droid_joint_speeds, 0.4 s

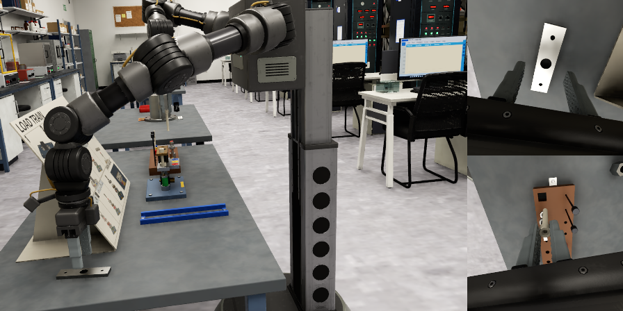R joints 109 29 -114 136 -68 2 -86, 382 -202 1010, 0 0 -100, 99 17 0, 14. L joints 79 40 -121 45 -55 19 -83, 576 538 806, 0 1 -100, -11 -99 -1, 55. Torso joints 794. Base. Camera 351 1436 1242, -13 -96 -25, -99 14 -5

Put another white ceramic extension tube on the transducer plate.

[0.00, -0.67, 0.20, -0.28, 0.04, 0.15, -0.12, 1.00, 0.00, 0.00, 0.00, 0.01, 0.00, 0.00, 0.00, 0.50, -0.001, 0.000, 0.000, 0.000]
